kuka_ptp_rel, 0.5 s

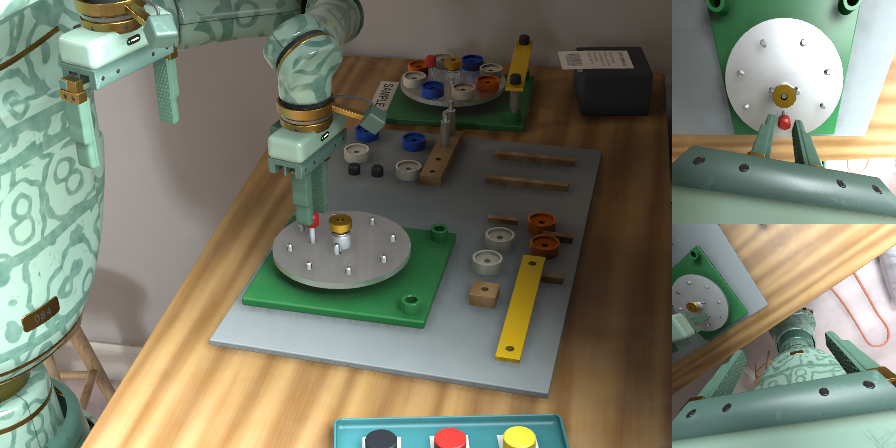R joints 137 12 -87 102 -90 113 -125, 349 12 294, 0 0 -100, 0 -100 0, 110. L joints 91 63 -75 130 132 -121 -68, 395 257 96, 0 0 -100, 9 -100 0, 25. Torso joints 268. Base. Camera 1135 -722 794, -50 70 -51, 82 57 -4

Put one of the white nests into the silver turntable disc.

L: PTP_REL {A1 0.38, A2 -2.51, A3 1.09, A4 -18.76, A5 -0.68, A6 -2.30, A7 -5.06}
L: GRIP(49.6)
